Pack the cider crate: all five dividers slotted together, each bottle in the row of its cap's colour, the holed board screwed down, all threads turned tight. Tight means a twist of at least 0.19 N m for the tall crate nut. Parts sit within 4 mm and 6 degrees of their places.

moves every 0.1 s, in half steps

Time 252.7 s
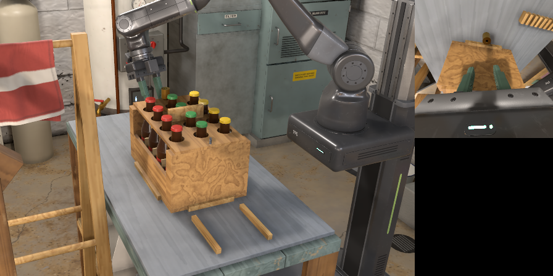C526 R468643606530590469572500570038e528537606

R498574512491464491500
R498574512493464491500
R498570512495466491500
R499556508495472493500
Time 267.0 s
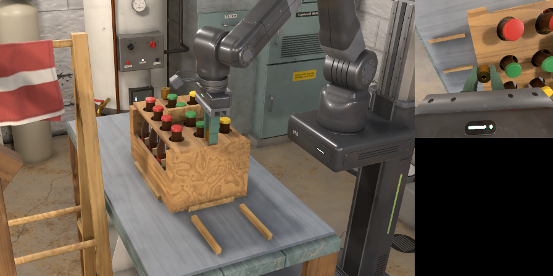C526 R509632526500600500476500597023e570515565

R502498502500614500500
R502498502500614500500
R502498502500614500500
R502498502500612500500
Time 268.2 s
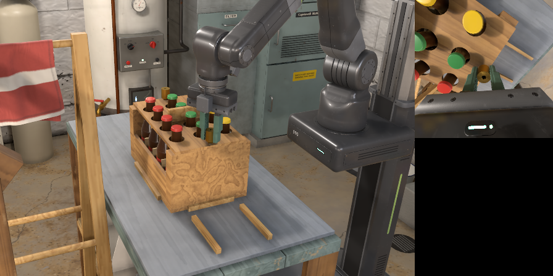C526 R509632526500600500585500447023e570515565

hold
hold
R502498502500500500510
hold
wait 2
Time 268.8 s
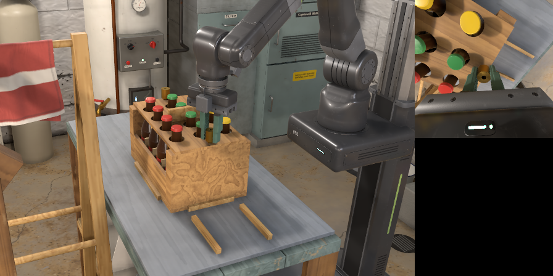C526 R509632526500600500584500446030e570515565

hold
hold
R500498502500492500500
R500498502500454500500
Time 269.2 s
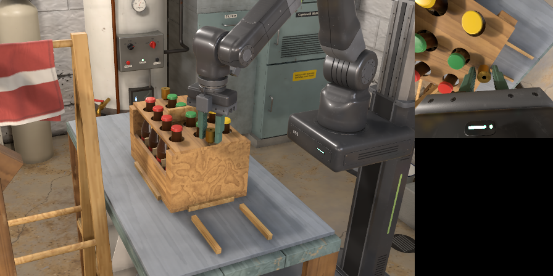C526 R509632526500600500585500447033e570515565

R502498502500412500500
R502498500500392500500
R502498500500388500500
R502500502500386500500
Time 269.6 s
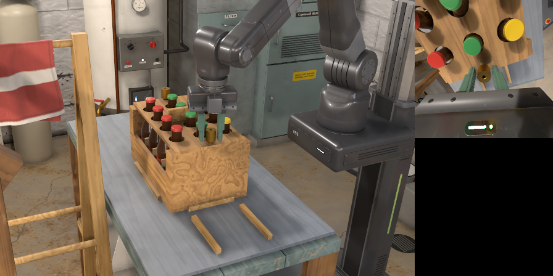C526 R509632526500600500596500527033e570515564

R502500502500386500500
R502498502500386500500
R502498502500386500500
R502498502500386500500
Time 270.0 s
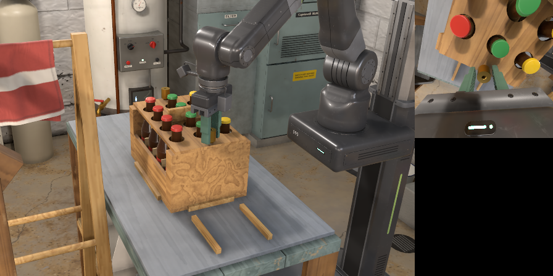C526 R509632526500600500544500590033e570515564

R502498502500388500500
R502498502500388500500
R502498502500386500500
R502498502500386500500
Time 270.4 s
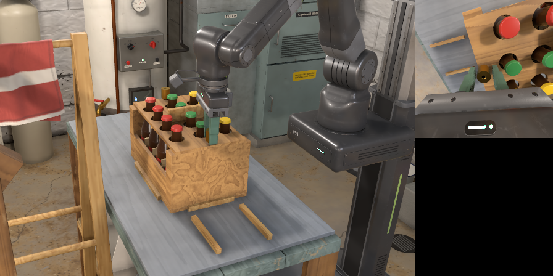C526 R509632526500600500463500593033e570515565

R502498502500386500500
R502498502500388500500
R502498502500388500500
R502498502500386500500
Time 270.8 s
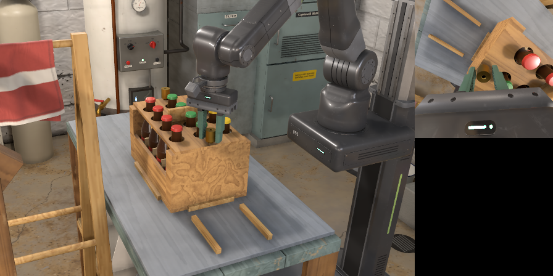C526 R509631526500600500406500535033e570514565

R502500500500386500500
R502500500500386500500
R502498502500386500500
R502498502500388500500
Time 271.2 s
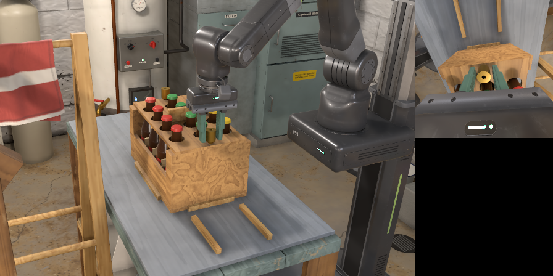C526 R509632526500600500407500462033e570515565

R502498502500388500500
R502498502500386500500
R502498502500386502500
R502498502500386502500
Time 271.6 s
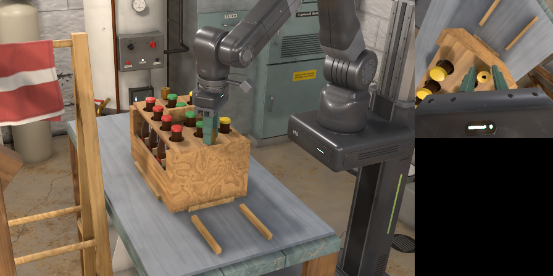C526 R509632526500600500476500403033e570515565

R502498502500388500500
R500498502500388500500
R500500502500394500500
R502498500500432500500
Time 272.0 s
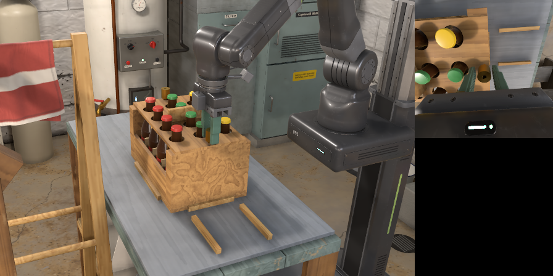C526 R509632526500600500551500414033e570515565

hold
R502498502
R502498502500500500467
hold
hold
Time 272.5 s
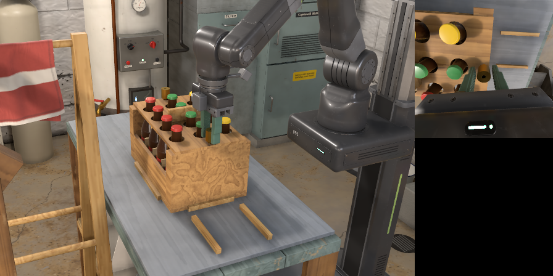C526 R509631526500600500555500416033e570515564

hold
hold
hold
R502500502500508500500
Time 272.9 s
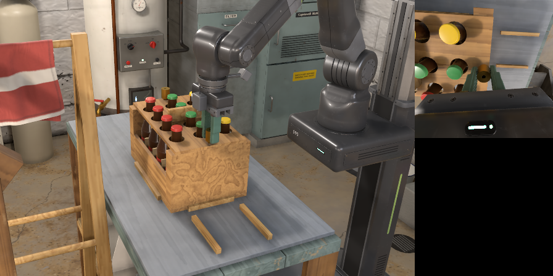C526 R509631526500600500554500416024e570515564

R502500502498546500500
R502500502500588500500
R502500502500610500500
R502500502500614500500
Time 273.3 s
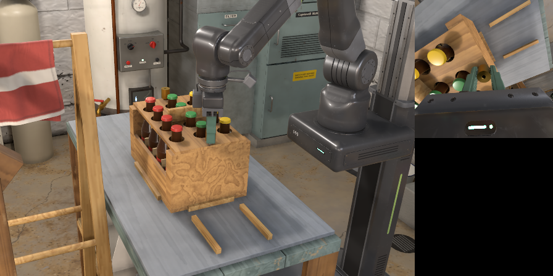C526 R509631526500600500493500400024e570515565

R502500502500614500500
R502498502500614500500
R502498502500612500500
R502498502500612500500
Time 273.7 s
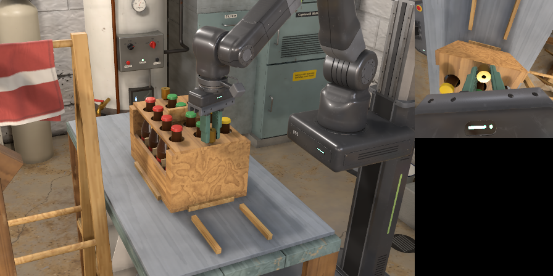C526 R509632526500600500422500438024e570515565

R502498502500614500500
R502498502500614500500
R502498502500614500500
R502498502500614500500
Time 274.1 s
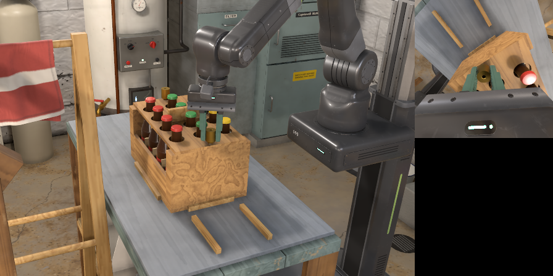C526 R509632526500600500402500517024e570515565

R502498502500614500500
R500498502500612500500
R500498502500612500500
R500498502500614500500
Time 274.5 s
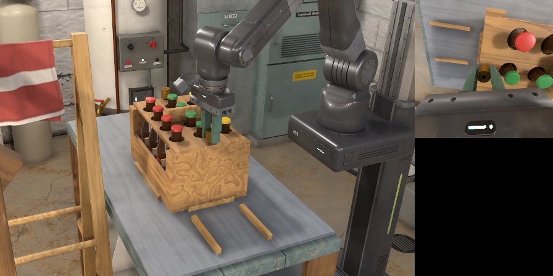C526 R509632526500600500447500585024e570515565

R500498502500614500500
R500498502500614500500
R500498502500614500500
R500498502500614500500
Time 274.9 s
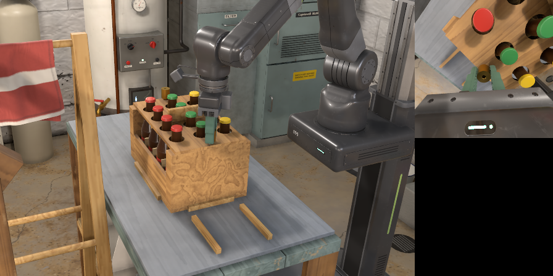C526 R509632526500600500528500596024e570515565

R500498502500612500500
R500498502500612500500
R500498502500614500500
R502498502500614500500
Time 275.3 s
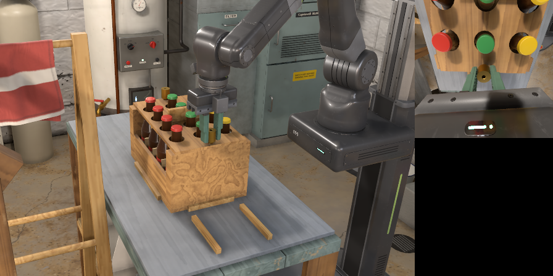C526 R509632526500600500590500544024e570515564

R502498502500614500500
R502498502500614500500
R502498502500614500500
R502498502500606500500
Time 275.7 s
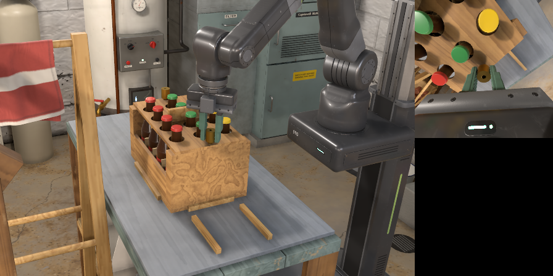C526 R509632526500600500593500463024e570515564

R502498502500566500500
R502498502500524500500
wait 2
R502498502500500500510
R502498502500500500508
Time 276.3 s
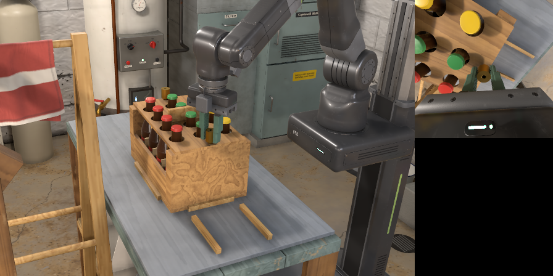C526 R509632526500600500584500445024e570515564

hold
hold
hold
hold
R502498502500492500500
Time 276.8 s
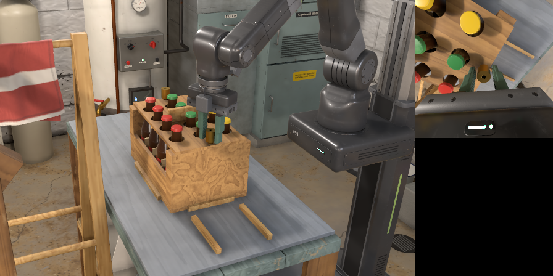C526 R509632526500600500584500446032e570515564

R502498502500454500500
R502498502500412500500
R502498502500390500500
R500498502500386500500
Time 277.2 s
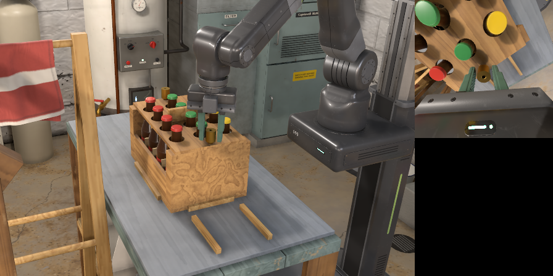C526 R509632526500600500599500486032e570515564

R500498502498386500500
R502498502498388500500
R502498502500388500500
R502500500500386500500
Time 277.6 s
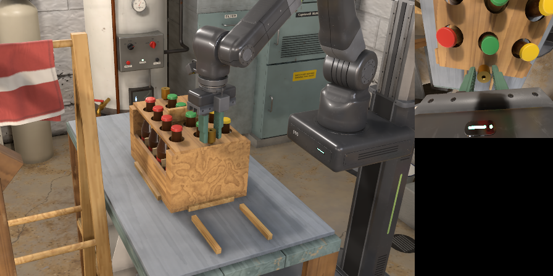C526 R509631526500600500570500572032e570514565

R502500500500386500500
R502498502500388500500
R502498502500388500500
R502498502500386500500
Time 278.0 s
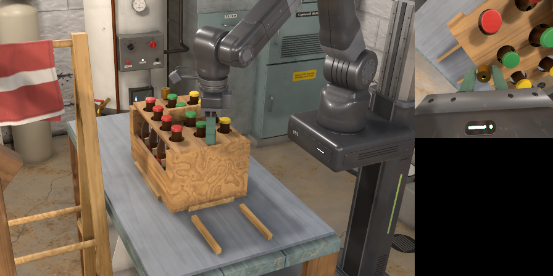C526 R509632526500600500494500600032e570515565

R502498502500386500500
R502498502500386500500
R502498502500386500500
R502498502500386500500
